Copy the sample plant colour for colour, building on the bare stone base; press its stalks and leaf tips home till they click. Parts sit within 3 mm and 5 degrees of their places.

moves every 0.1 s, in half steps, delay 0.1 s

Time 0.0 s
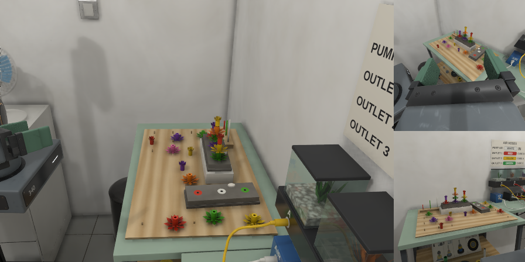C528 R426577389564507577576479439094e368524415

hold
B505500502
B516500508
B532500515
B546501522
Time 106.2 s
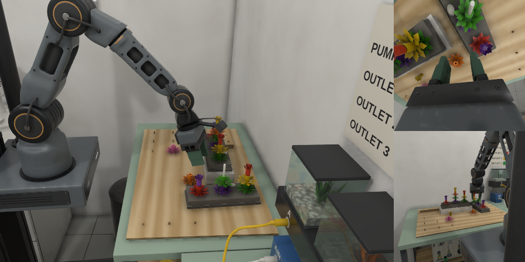C528 R508632452531595493479500402043e430527450

R464560533501492502500
R469544526500494500500
R482520513500496500500
hold
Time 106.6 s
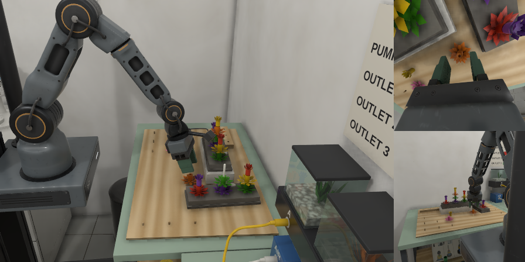C528 R502641457531595495484500401043e432528452

R501500502
hold
hold
hold
R517516497500500500480
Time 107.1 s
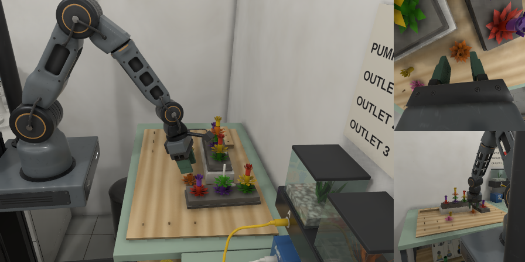C528 R501641457531595495484500401043e432528452

R529530494
R525536495
R511530498
R500518500
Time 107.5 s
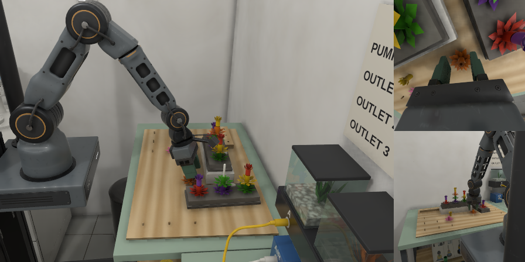C528 R506647456530595495484500401043e438532452

R500506500
hold
R500498500500500500478
hold
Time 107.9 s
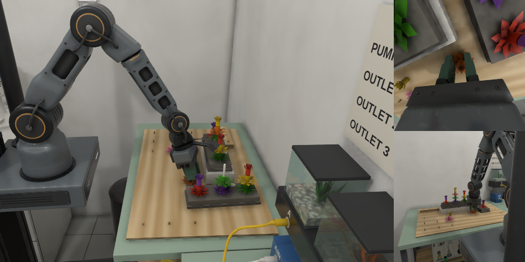C528 R506649456531595495484500401023e440533453

hold
hold
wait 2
R500480500
R502458499
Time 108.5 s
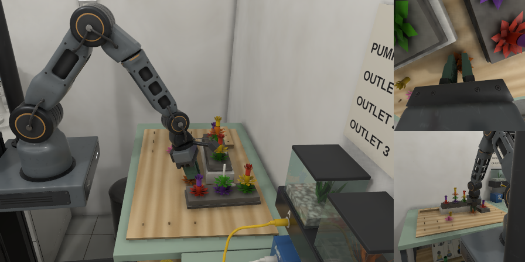C528 R506649456531595495484500401013e440533453

R507428491500504500500
R517408481500506500500
R528400469500510500500
R540406458500512500500
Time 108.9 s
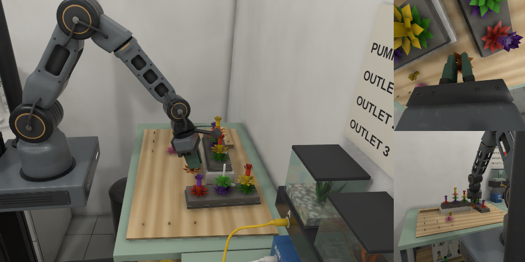C528 R507635455531595495482500402013e432528451

R551414449498514501500
R554426442498514501500
R548456448500514500500
R539486460500510500500
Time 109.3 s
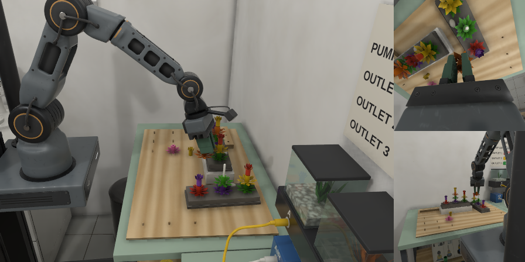C528 R517617444530595491473500404013e429526448

R525502476500506500500
R513502487
hold
hold
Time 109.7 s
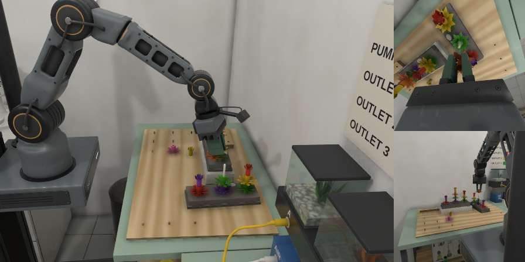C528 R523615438529595490468500405013e433528446

R500500500
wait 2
R514500496
R529502490
R535506488
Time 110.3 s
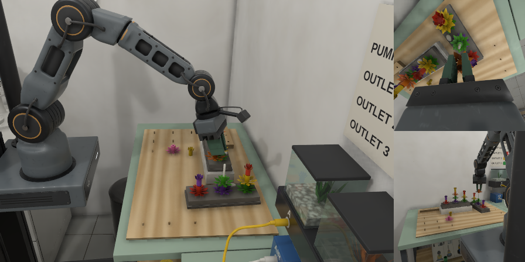C528 R524615438529595490468500405013e434529446

R529508490
R519508493
R510508497
R503510498
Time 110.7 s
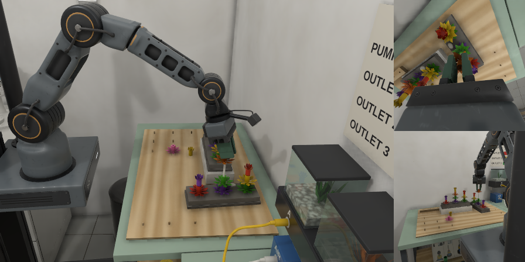C528 R530617436529595490468500405013e439532445

R500510500
R500510500
R500510500
hold
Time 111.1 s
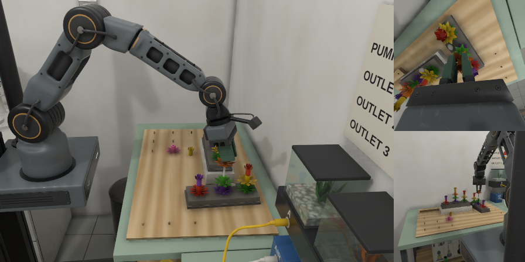C528 R530619436529595490468500405013e440533445

hold
R500500500
hold
R500504500
R500522500
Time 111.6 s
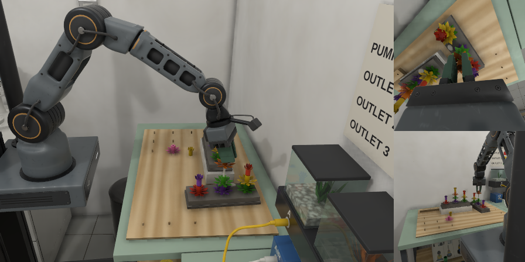C528 R530620436529595490468500405013e440533445

R500540500
R500544500
R500534500500500500510
R500518500
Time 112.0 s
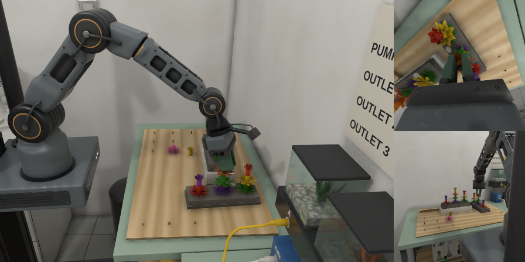C528 R530627436529595490468500405013e443535445

hold
hold
hold
hold
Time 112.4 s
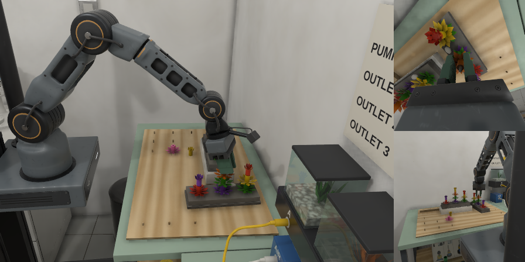C528 R530628436529595490468500405023e444536445

hold
hold
R498482501
R493462504499500498521
R470452520499496498500
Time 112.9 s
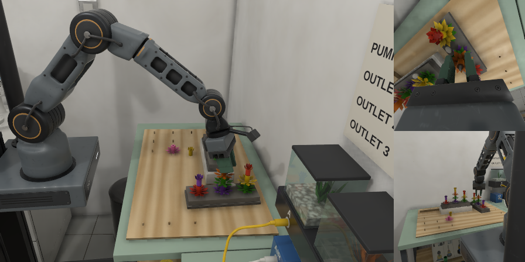C528 R530626436529595490468500405023e443535445

R444456538499490498500
R426468556499486498500
R422480568499484498500
R424494580499480498500
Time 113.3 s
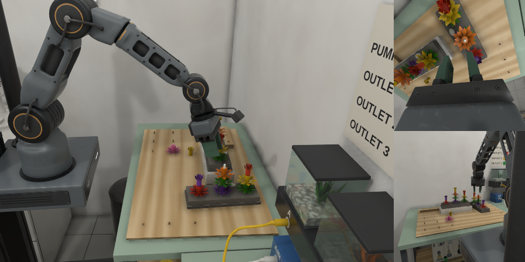C528 R518618445532594491475500403036e431528447

R430504590501476497500
R439510597501472497500
R446514600501470497500
R452518603502470499500
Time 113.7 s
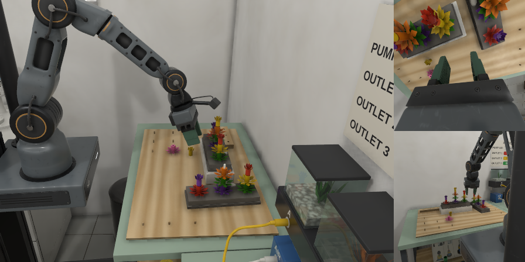C528 R504618464535594497493500400044e419523452

R460522605502470499500
R476530608501470497500
R490540604501470497500
R504560589501476497500
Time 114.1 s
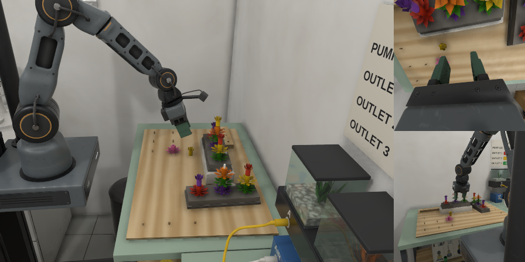C528 R497623485537593505514499401044e418522457

R511574570502482499500
R511574542502490499500
R504560519
R500536504
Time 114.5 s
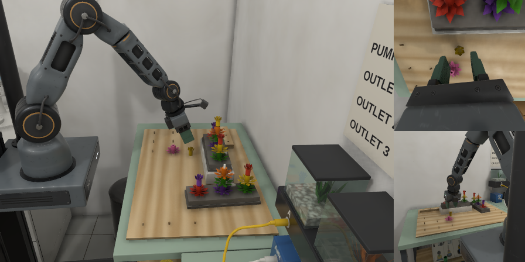C528 R499637497537592509524500403044e428528465

hold
hold
hold
hold
R515520502500500500492
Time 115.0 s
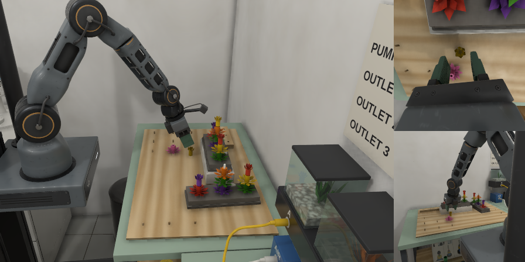C528 R499640498537592509524500403044e431530467

R528538504
R523544503
R508536502
R500520500
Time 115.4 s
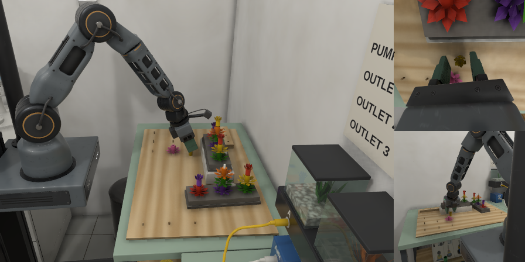C528 R503647498537592509524500403037e436534469

hold
hold
R500500500500500500464
R500500500
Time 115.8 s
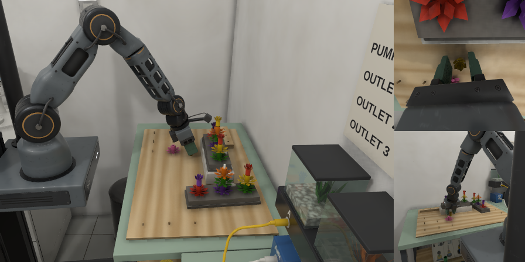C528 R503649498537592509524500403036e438535470

hold
hold
hold
hold
R499480498
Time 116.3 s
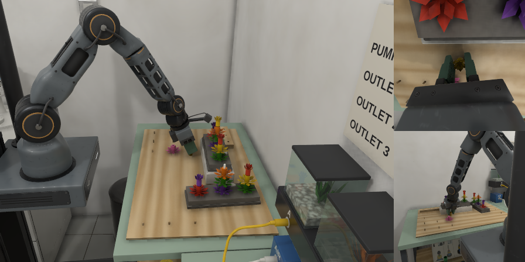C528 R503649498537592509524500403023e438535470

R496460493
R486444469500506500500
R477440442500512500500
R480442416500520500500
